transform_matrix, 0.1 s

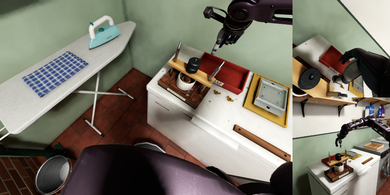R 560 -152 275, -1 0 -100, 91 -42 -1, 44, tips 13 11 105, 20 67 105, 5 68 105, -9 34 55, -18 33 50. Base. Head 15 60. Camera 115 15 553, 47 13 -87, 27 -96 0
matrix: 0.417 0.909 -0.005 0.560 0.909 -0.417 0.003 -0.152 0.000 -0.006 -1.000 0.275; gripper: 0.044; thumb: 0.013 0.011 0.105; index: 0.020 0.067 0.105; middle: 0.005 0.068 0.105; ring: -0.009 0.034 0.055; little: -0.018 0.033 0.050
base: 0.000 0.000 0.000
head: 0.269 1.056

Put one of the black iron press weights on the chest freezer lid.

matrix: 0.421 0.907 -0.002 0.547 0.907 -0.421 0.005 -0.109 0.004 -0.004 -1.000 0.257; thumb: 0.012 0.010 0.104
